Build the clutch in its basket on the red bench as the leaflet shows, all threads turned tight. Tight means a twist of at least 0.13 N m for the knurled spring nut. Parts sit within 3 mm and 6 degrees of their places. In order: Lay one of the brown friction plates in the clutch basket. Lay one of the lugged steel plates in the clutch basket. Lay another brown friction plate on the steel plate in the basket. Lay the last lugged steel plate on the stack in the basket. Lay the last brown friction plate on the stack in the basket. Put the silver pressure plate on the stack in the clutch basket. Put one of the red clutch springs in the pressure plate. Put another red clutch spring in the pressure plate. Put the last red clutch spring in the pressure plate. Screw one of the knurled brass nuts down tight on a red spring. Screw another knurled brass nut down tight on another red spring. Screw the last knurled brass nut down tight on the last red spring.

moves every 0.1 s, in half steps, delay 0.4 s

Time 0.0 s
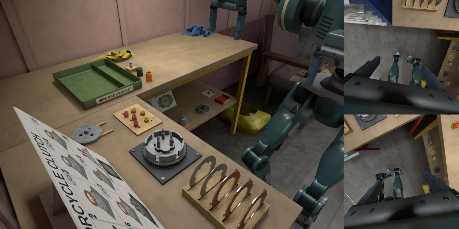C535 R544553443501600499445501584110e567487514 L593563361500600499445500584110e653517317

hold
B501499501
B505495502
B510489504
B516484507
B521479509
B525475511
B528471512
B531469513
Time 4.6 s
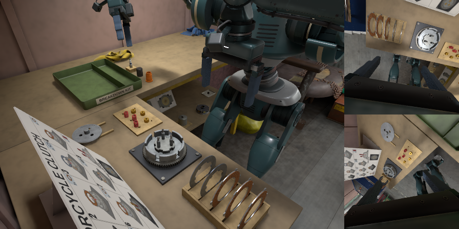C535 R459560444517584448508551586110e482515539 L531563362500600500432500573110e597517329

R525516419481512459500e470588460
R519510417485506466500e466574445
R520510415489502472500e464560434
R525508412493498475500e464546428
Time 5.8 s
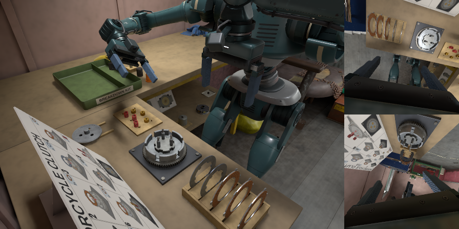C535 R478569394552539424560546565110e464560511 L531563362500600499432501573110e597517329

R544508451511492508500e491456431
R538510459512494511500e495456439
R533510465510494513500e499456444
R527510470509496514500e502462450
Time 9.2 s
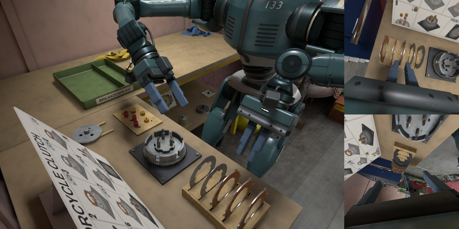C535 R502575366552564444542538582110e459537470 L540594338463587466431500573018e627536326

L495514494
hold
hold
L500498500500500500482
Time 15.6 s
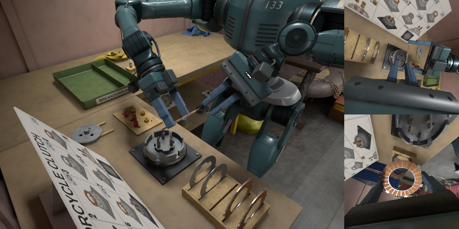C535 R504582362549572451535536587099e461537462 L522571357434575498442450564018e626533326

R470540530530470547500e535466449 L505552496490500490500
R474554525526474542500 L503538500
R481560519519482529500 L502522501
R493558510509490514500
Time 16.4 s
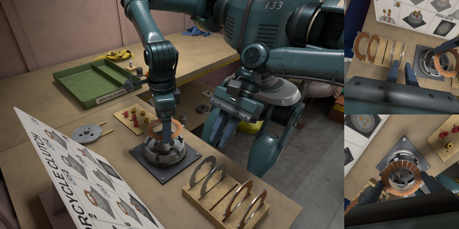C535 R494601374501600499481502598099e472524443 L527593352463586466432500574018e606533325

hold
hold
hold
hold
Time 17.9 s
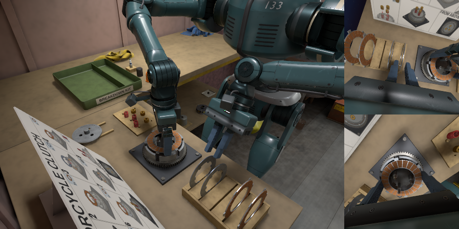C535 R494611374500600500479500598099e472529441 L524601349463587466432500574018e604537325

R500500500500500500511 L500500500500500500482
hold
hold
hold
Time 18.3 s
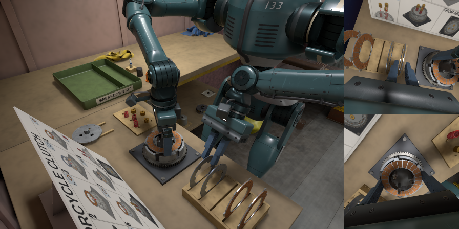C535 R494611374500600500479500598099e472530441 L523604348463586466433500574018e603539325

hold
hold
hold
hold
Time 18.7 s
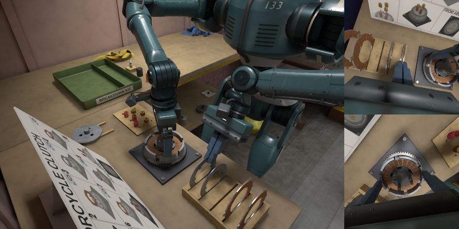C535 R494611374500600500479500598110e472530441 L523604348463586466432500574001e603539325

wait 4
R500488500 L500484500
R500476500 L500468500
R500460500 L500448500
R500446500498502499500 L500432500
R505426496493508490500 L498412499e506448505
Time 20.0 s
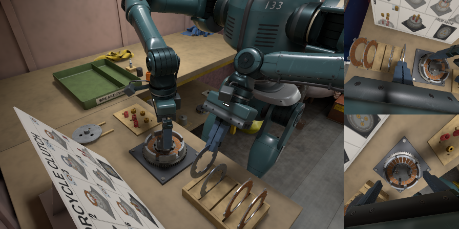C535 R494601374501600498480502598110e472525443 L523591348463587466433500574001e605534325

R523458479468532446500 L464492535546500542500
R520458480468530449500 L468504533543500539500
R516460482470528453500 L473504530537500535500
R512466487476524462500 L481502523528500526500
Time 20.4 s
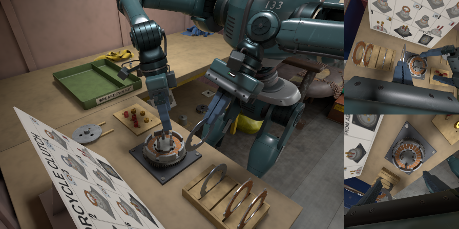C535 R498587371527594478502523597110e466524453 L519574351451585478434480572001e610527325

R509476492483516473500e493518527 L486500515520500517500
R505488494491508486500e497508510 L492500507510500510500
hold
hold
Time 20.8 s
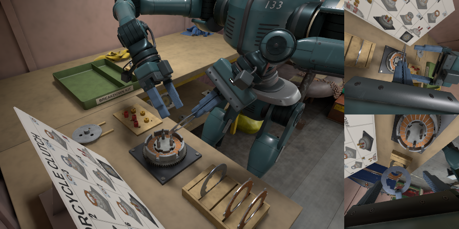C535 R501577367550569448536538585110e459535469 L512574359429570504445441559001e620537325

hold
hold
hold
R509510484
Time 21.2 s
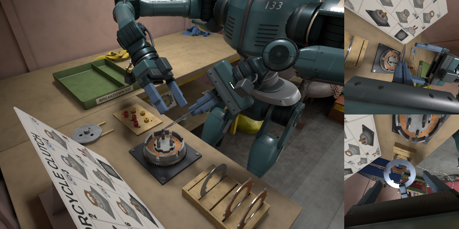C535 R502575366552564444542539582110e459536470 L511574359426566507448436556001e621538325

R517520470501502498500
R519524471
R515518479
R507510490
R502504497
hold
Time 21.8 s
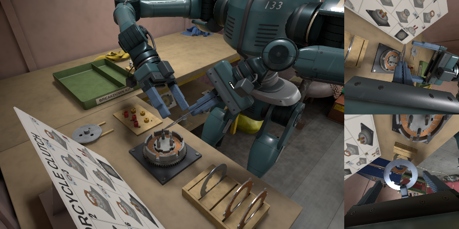C535 R504578362552564444542538582110e460538465 L512574359426567507448436556001e621538325

hold
R500500500500500500481
hold
hold
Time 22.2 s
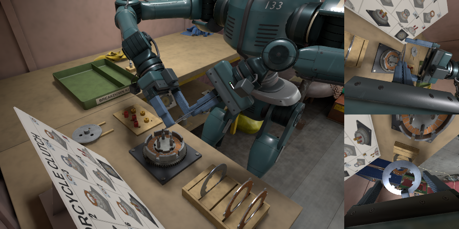C535 R506580360552564443543538582110e460538464 L511574359426567507448436556001e621538325

hold
hold
hold
R500500500498500499491
hold
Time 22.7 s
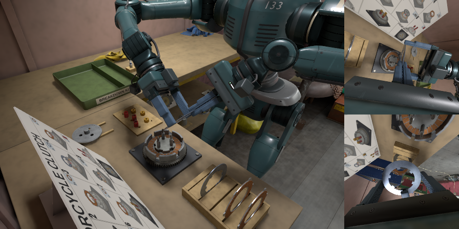C535 R506580360552564444543538582097e460538464 L511574359426567506448436556001e621538325

R500500500500500500500
L500500500502500501500
hold
hold
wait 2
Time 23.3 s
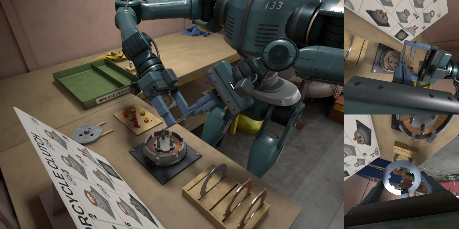C535 R506580360552564443543538582096e460539464 L511574359426567506448436556001e621538325

L500500500500500500517
hold
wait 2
L510492500
L526478499
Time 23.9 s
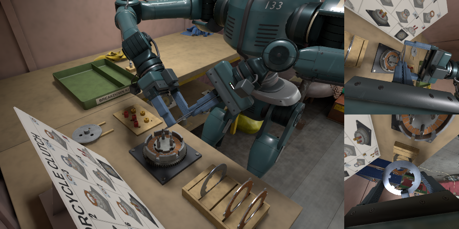C535 R506580360552564443543538582096e460538464 L511574359425566507448436556005e621538325

R498502503504498505500 L548472486494500495500
R493510510508492513500 L573482465482500484500
R488518516515484524500 L587506440469500472500
R483526523523478537500 L588536421457500461500e540486513
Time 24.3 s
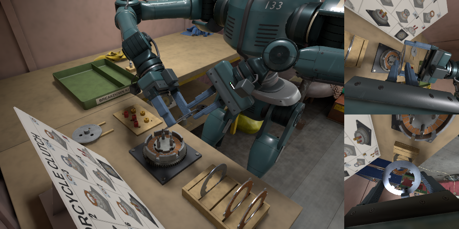C535 R506580360552564443543538582096e460538464 L513573360425566507448436556018e624538325

R479532529528474543500 L587556413452500454500e523490509
R473536533532470548500 L584560410450500453500e516500505
R471536533533468549500 L569560427459500462500e512504504
R472532531532468551500 L543560455473500475500e503512500
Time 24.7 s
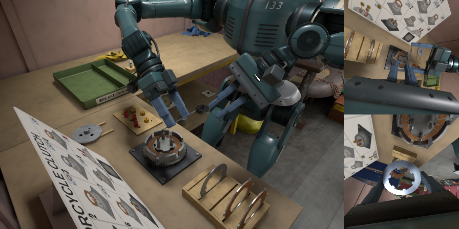C535 R504582362549572450534537587096e461536462 L526571352433574498442449563018e633535328

R472540531530472547500 L521552478487500488500e498514499
R474552525526474542500 L508540493
R481562519519482529500 L501526498
R493558510508490513500
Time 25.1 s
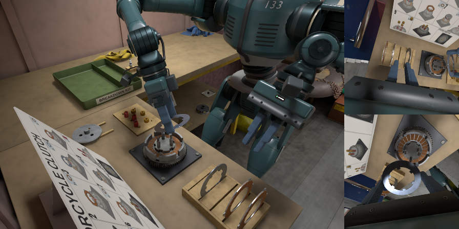C535 R499591369525595481499520598096e468525450 L545584334460586469432495573018e638536329

R498548503
R500538500500500500500
R500524500
R500510500
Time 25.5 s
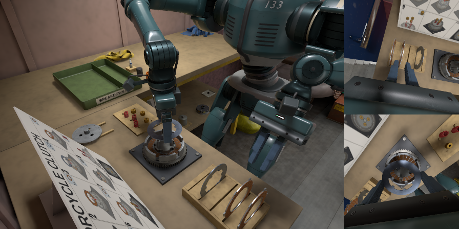C535 R495601374502600499481501598096e472524443 L546591332463586466432500574018e638537329

hold
hold
hold
hold
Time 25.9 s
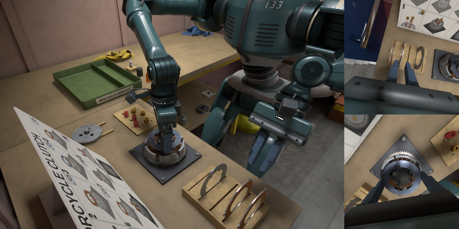C535 R494609374500600500480500598096e473528441 L546592332463586466432500574018e638537329

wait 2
R501504498 L494516495499500502500
R498508499 L486532489
R498510499 L482542484
R500506500 L482542484
L487534488499500502500
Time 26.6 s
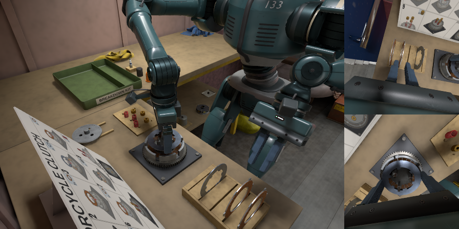C535 R494609374500600500480500598096e472528441 L546592332463586466432500574018e638537329

L489524492
R500500500 L494512495
L498504499
hold
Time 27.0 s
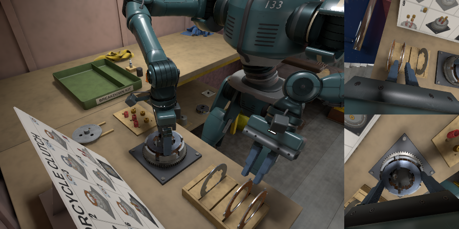C535 R494611374500600500480500598096e472529441 L543599329462586465432500573018e634540328

R500500500500500500514 L502500501500500500482
L500500500
hold
hold
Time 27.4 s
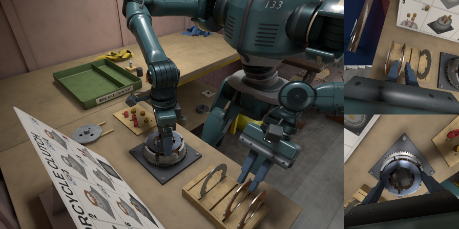C535 R494611374500600500480500598096e473529441 L541603328462586465432500573018e633541327

hold
hold
hold
hold
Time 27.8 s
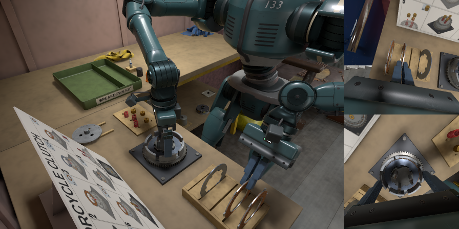C535 R494611374500600500480500598110e473529441 L541603328462586465432500573003e633541327

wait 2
R500488500 L500482500
R500476500 L500464500
R502460501 L500442500
R502448501498502499500 L500422500
R504428495493508490500e492464524 L497400500
R510416490485514476500 L491392508503500502500e499460502
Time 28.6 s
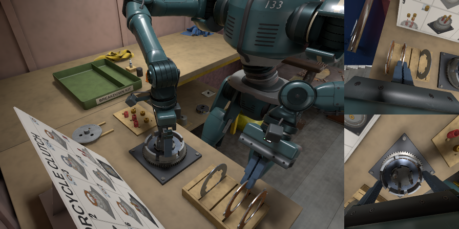C535 R494610374500600500480500598110e472529441 L541602328462586465432500573002e633540327

R517426487477522463500 L463416540518500516500
R520446483470528453500 L433450570533500529500
R521458481468532449500 L415484589543500537500
R521458478466532448500 L410502595546500539500
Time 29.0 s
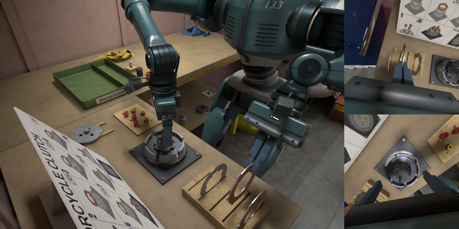C535 R495596373505600496483505598110e470522447 L541582328462586465432499574002e634533328

R520458480468532449500 L417506588544500538500
R516460482470528453500 L431506576538502533500
R514466485477522463500e485532541 L448504556528502526500e477518498
R508476489485516474500e491520528 L464502538520500517500
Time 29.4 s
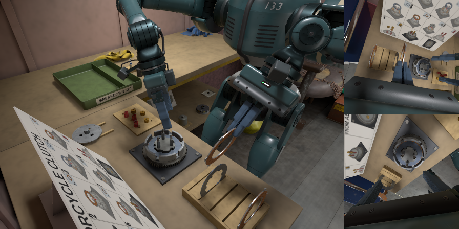C535 R499584370534589471510528596110e462528460 L526573344444582486436468569002e627534326

R505488494491508486500e495512516 L482502521510500510500
hold
hold
hold
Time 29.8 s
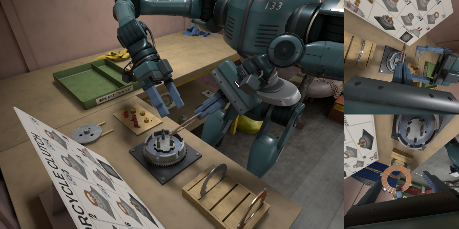C535 R502576366551568447538538584110e459535469 L513574358427569505446439558002e621538325

hold
hold
hold
hold
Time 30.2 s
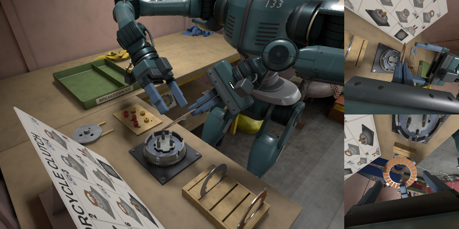C535 R502575366552564444541538583110e459536470 L511574360426566507448436556002e621538325

R503500500
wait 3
R508512486501504498500
R516524472502506497500
R519526471
R515520479501502498500
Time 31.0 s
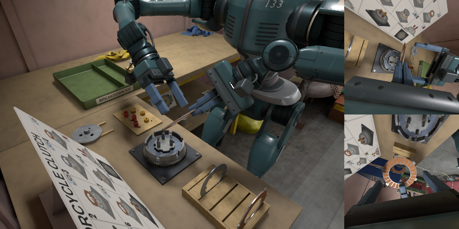C535 R502575366552564444541538583110e459536470 L512574360426566507448436556002e621538325

R508510489
hold
hold
R502500501500500500484
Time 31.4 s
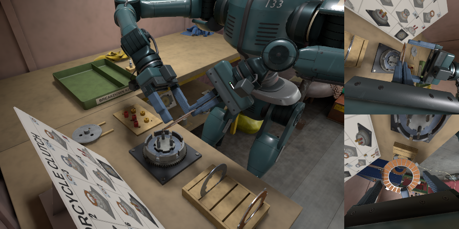C535 R506580361552564444544537582110e460538464 L512574359426566507448436556002e621538325

hold
hold
hold
hold
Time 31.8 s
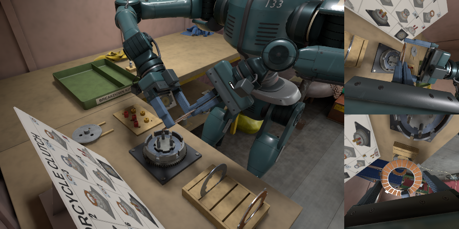C535 R506580360552564443545536582107e460538464 L511574360426566507448436556002e621538325

R499500502500498500493
R499500502500498500504
hold
hold
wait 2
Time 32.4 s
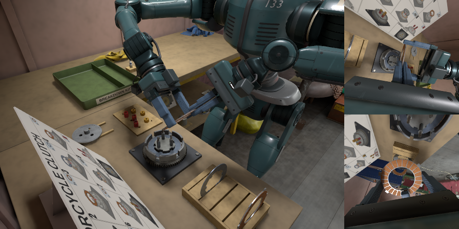C535 R506580360552564443545536582099e460538464 L511574360426566507448436556002e621538325

L501500498500500500516
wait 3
L507494500
L521480498
R499502502502498504500 L542476491494500495500
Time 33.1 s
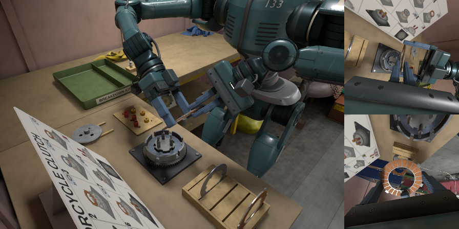C535 R506580360552564444544536582099e460538464 L512574359426566507448436556018e621538325

R494510508508492513500 L563484479480500483500
R488518516514484525500 L564508468467500471500
R482526524521478535500 L555540459457500461500
R477532528528472543500 L545562456451500456500
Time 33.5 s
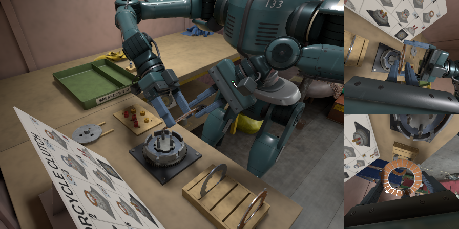C535 R506580360552564444544536582099e460538464 L515572359426567506448436557018e625537326

R473534530532468548500e527450450 L541568455449500455500
R472532531532468551500 L535564463459500462500e446496495
R471530533532468551500 L521558478475498479500e464504498
R470538530530470547500 L509550492489498492500
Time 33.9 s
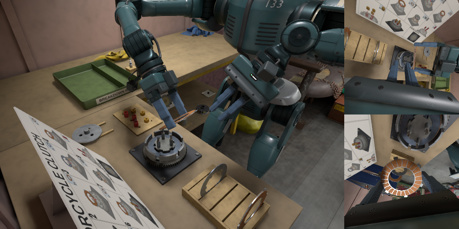C535 R504584363546577456529534589099e462533460 L526574353440579491438460568018e627534326

R474554525526472542500 L504540498
R481560519519480529500 L500522500
R493558510509490514500 L499508502
R498550503 L499502502
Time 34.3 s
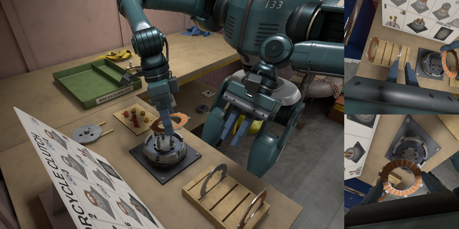C535 R498592371517598488493514599099e470523447 L533589346462586465432499573018e617535325

R500538500
R501524498
hold
R500502500
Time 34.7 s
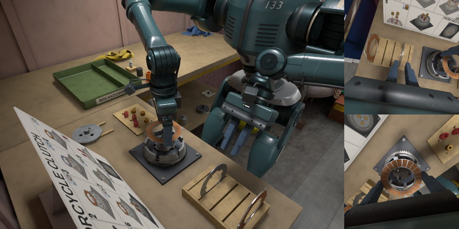C535 R495605374500600500479500598099e473526441 L533593345462586465432500573018e617536325

hold
hold
hold
hold
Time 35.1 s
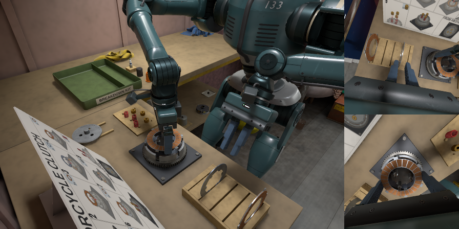C535 R494609374500600500480500598099e473528441 L533593345462586465432500573018e617536325

hold
R502504501 L495514494
R502508501 L487530488500502500500
R502510501 L484540485
R500508500 L484540485
L487532488
R500502500 L490522490
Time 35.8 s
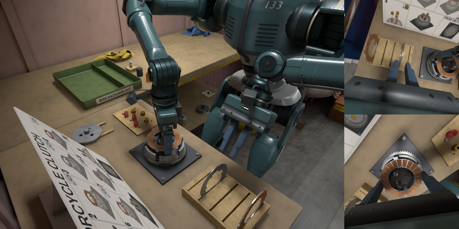C535 R495610374500600500480500598099e473528441 L532596344462586465432500573018e616537325

L495512494
L498504499
hold
R500500500500500500511 L502500501498500499482
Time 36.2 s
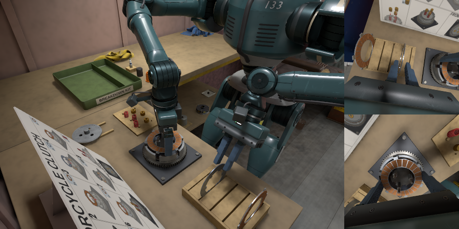C535 R495611374500600500480500598099e473529441 L529603341462586465432500574018e614540324

hold
L500500500500500500500
hold
hold
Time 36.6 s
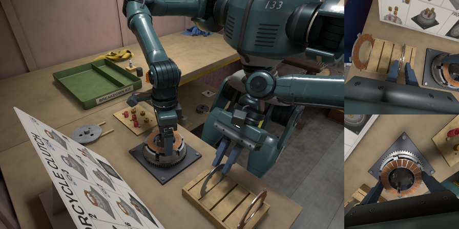C535 R495611374500600500480500598100e473529441 L529604341462586465432500574018e614541324

hold
hold
hold
hold
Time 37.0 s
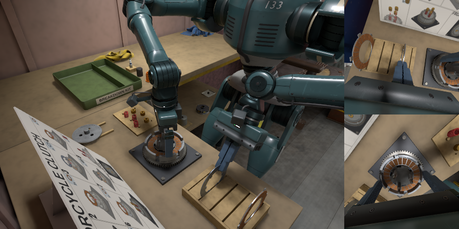C535 R495611374500600500480500598110e473529441 L529604341462586465432501574001e613541324

hold
R500488500 L500484500
R500476500 L500466500
R500460500 L498446499
R500446500498502499500 L498432499
R505426496493508490500e491462526 L500412500
R510416493485514476500 L498400503503500502500
R516426485477522463500 L481408519515500514500
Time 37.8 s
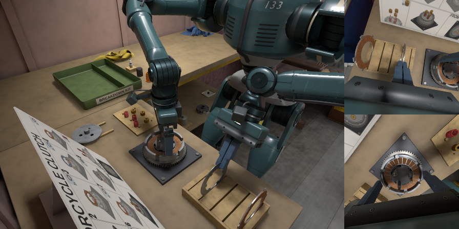C535 R495609374500600500480500598110e473528441 L529600341462586465432501574001e614539324

R519448481470528453500 L463432537530500527500e515484504
R520458480466532448500 L449466552543500537500
R520458480466532448500 L446490557547500540500
R520458480468532449500 L451502553544500538500
